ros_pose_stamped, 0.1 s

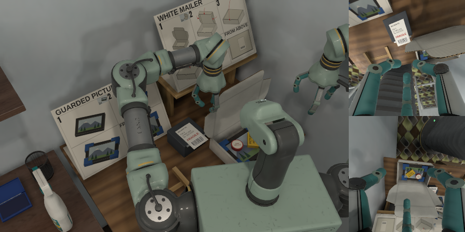R 437 -332 1211, 3 6 -100, -10 99 5, 99, tips 0 -58 147, 50 28 147, -50 29 147. L 507 -5 1160, -1 0 -100, 68 -74 -1, 30, tips 0 23 146, 20 -11 146, -20 -11 146. Base. Camera -323 228 2056, 66 -9 -75, -14 -99 0
right_pose: {position: {x: 0.4373, y: -0.3324, z: 1.2105}, orientation: {x: -0.052, y: 0.998, z: 0.028, w: 0.015}}
right_gripper: {position: 0.0993}
right_thumb: {thumb_x: 0.0000, thumb_y: -0.0581, thumb_z: 0.1466}
right_index: {index_x: 0.0496, index_y: 0.0285, index_z: 0.1470}
right_middle: {middle_x: -0.0499, middle_y: 0.0289, middle_z: 0.1467}
left_pose: {position: {x: 0.5070, y: -0.0049, z: 1.1600}, orientation: {x: -0.931, y: -0.364, z: 0.006, w: 0.002}}
left_gripper: {position: 0.0296}
left_thumb: {thumb_x: 0.0000, thumb_y: 0.0232, thumb_z: 0.1461}
left_index: {index_x: 0.0196, index_y: -0.0113, index_z: 0.1463}
left_middle: {middle_x: -0.0195, middle_y: -0.0113, middle_z: 0.1464}
base: {forward: 0.0000, left: 0.0000, turn_left: 0.000}

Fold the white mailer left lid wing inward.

right_pose: {position: {x: 0.5166, y: -0.3011, z: 1.2098}, orientation: {x: -0.104, y: 0.994, z: 0.031, w: 0.027}}
right_gripper: {position: 0.0999}
right_thumb: {thumb_x: 0.0000, thumb_y: -0.0576, thumb_z: 0.1464}
right_index: {index_x: 0.0500, index_y: 0.0286, index_z: 0.1470}
right_middle: {middle_x: -0.0501, middle_y: 0.0293, middle_z: 0.1466}
left_pose: {position: {x: 0.5321, y: -0.0074, z: 1.1346}, orientation: {x: -0.872, y: -0.490, z: 0.000, w: 0.003}}
left_gripper: {position: 0.0299}
left_thumb: {thumb_x: 0.0000, thumb_y: 0.0232, thumb_z: 0.1460}
left_index: {index_x: 0.0196, index_y: -0.0110, index_z: 0.1461}
left_middle: {middle_x: -0.0195, middle_y: -0.0112, middle_z: 0.1462}
base: {forward: -0.0001, left: 0.0001, turn_left: 0.000}
